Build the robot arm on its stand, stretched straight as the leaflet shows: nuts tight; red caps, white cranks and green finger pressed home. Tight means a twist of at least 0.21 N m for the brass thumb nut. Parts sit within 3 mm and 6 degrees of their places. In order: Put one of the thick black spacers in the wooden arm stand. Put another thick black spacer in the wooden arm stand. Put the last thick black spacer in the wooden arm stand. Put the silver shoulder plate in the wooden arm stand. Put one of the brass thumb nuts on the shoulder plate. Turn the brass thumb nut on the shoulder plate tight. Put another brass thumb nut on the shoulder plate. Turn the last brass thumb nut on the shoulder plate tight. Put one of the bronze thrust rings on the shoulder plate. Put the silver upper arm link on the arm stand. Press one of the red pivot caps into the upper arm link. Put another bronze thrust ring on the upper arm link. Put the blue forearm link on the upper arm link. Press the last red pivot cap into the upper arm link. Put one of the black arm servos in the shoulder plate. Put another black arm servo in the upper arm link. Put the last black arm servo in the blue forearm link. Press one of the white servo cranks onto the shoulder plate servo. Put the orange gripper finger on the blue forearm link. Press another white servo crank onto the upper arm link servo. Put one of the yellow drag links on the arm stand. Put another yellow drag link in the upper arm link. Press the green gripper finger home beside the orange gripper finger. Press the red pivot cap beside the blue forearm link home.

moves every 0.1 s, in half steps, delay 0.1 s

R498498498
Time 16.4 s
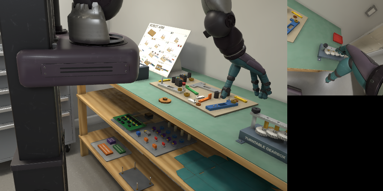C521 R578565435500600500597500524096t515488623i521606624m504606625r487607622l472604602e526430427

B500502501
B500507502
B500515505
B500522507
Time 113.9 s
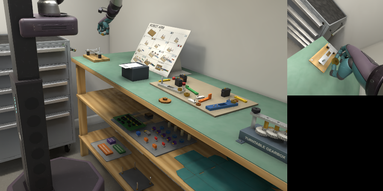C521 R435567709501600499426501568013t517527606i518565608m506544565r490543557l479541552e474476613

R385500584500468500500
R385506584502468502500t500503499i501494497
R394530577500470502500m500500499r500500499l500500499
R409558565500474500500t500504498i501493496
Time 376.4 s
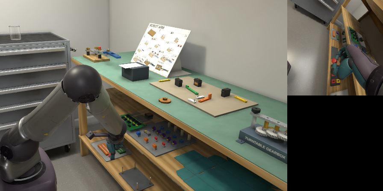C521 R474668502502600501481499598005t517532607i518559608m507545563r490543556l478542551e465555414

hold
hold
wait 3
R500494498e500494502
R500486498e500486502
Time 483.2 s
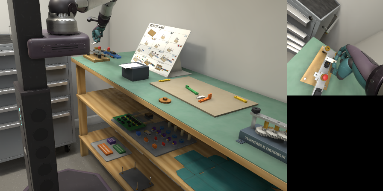C521 R424585721500600499446500584003t519533607i519557607m506545563r490543556l478542551e461498619

R498530496
R500510496
hold
hold
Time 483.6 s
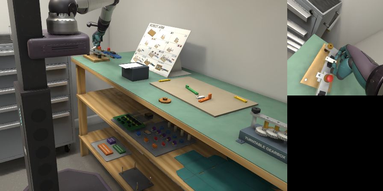C521 R423590721500600500446500584003t519533607i519557607m506545563r490543556l478542551e460503620

hold
R500480498
R500460496
R500424496
R503398492500496500500
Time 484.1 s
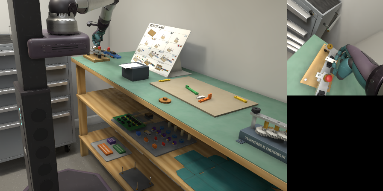C521 R423588721500600500446500584003t519533607i519557607m506545563r490543556l478542551e460501620

R519388474500484500500
R534400450500472500500
R550428430500460500500
R557456419500454500500
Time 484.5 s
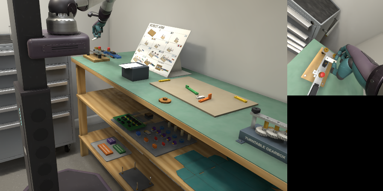C521 R426572718500600500441500580003t519533607i519557607m506545563r490543556l478542551e464492615

R560478414500450500500
R562490412500448500500t499505497i500495498e569526450
R562496412498448500500
R562500412498448500500
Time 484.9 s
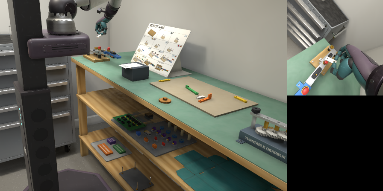C521 R435567705501600501422500562003t519533607i519557607m506545563r490543556l478542551e475491606

R562500412498448502500
R560500414498448502500
R553500423498454502500
R543500437500464500500
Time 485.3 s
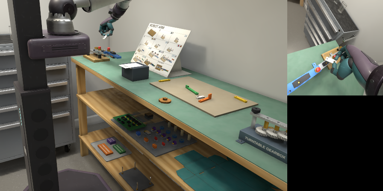C521 R445567691500600500407500537003t518533607i518558608m506545563r490543556l478542551e484495599

R527500459500476500500
hold
hold
hold
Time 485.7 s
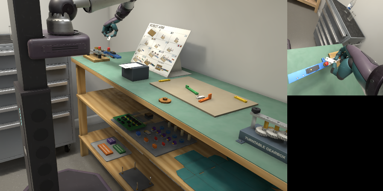C521 R451567683500600501402500522003t518533607i518558608m506545563r490543556l478542551e487496595

R500498496
hold
B500498500
B500493500
B500485500
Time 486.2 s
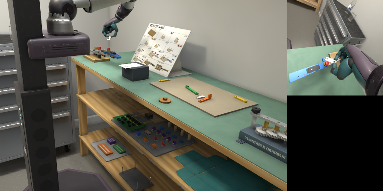C521 R451567683500600500402500521003t518533607i518558608m506545563r490543556l478542551e487496595

B500477500
B500469500
B501462500
B501456501
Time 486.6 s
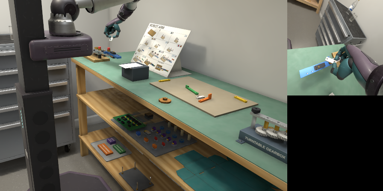C521 R456567675500600500402500521003t518533607i518558608m506545563r490543556l478542551e492496587

B501451501
B500445500
B500440500
B501436501
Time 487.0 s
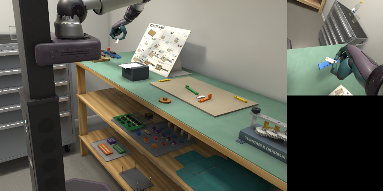C521 R468567658500600500402500521003t518533607i518558608m506545563r490543556l478542551e504496570

B501433501
B501430500
B500429500
R500498496 B500428501
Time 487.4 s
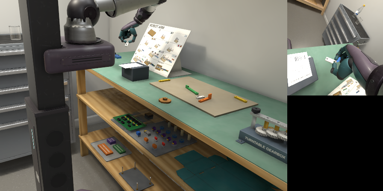C521 R484567634500600500402500521003t518533607i518558608m506545563r490543556l478542551e520496546

B500429501
B501430500
B501432500
B501434501
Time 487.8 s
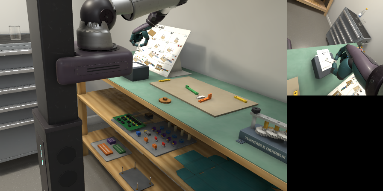C521 R501567609500600500402500521003t518533607i518558608m506545563r490543556l478542551e537496521

B501438501
B501443500
B500448500
B500454500
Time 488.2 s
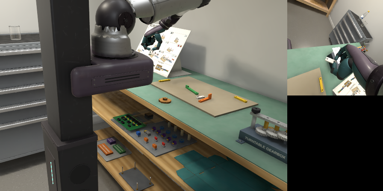C521 R517567586500600500402500520003t518533607i518558608m506545563r490543556l478542551e553496498

B500460500
B501467500
B501474501
B500482501
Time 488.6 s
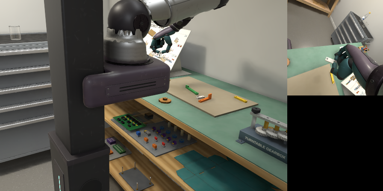C521 R527567571500600500402500520003t518533607i518558608m506545563r490543556l478542551e563496484

Rt500506497i501495498 B500490500
hold
hold
hold
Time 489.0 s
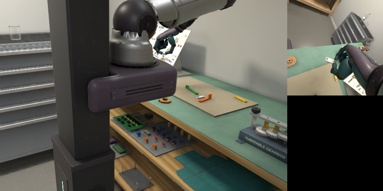C521 R530567567500600500402500520003t517533607i518558608m506545563r490543556l478542551e566496479

hold
hold
hold
hold
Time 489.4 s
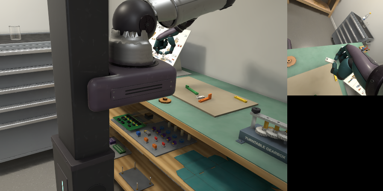C521 R529567568500600500402500520003t517533607i518558608m506545563r490543556l478542551e566496480

R512498480498490496500
R526498461493478493500
R543498439489468491500
R552498425487460489500
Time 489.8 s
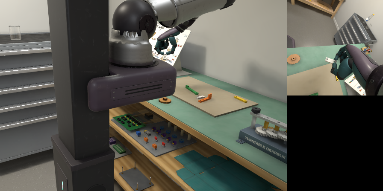C521 R532567564502600498401503514003t517533607i518558608m506545563r490543556l478542551e566495479

R559498419487456489500
R561498416487452491500
R561498416485452492500
R560498414483452492500e509498487
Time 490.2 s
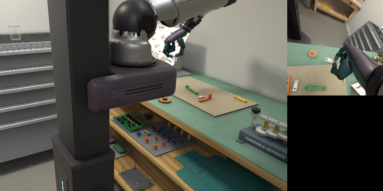C521 R541567552509599493401508489003t517533607i518558608m506545563r490543556l478542551e567493477

R560500414481454492500
R558506415481454494500
R559526417481454494500
R555552423481456494500
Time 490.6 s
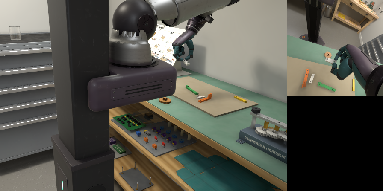C521 R552568538515598487408509463003t517533607i518558608m506545563r490543556l478542551e568493474

R543584439481466494500
R528610460483478492500
R512626478487490489500e494574537
R503630490488496487500
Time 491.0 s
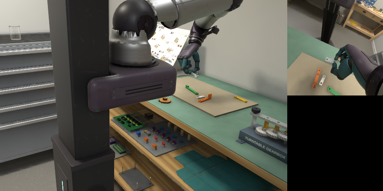C521 R559582529522596480416508446003t517533607i518558608m506545563r490543556l478542551e569497475

R497618494490498487500
R498594498491498489500
R498560498
R500530498497500494500
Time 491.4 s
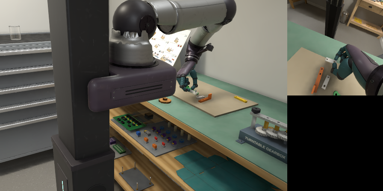C521 R559600528528593475417510444003t517533607i518558608m506545563r490543556l478542551e567509481

hold
hold
hold
hold
R498508498
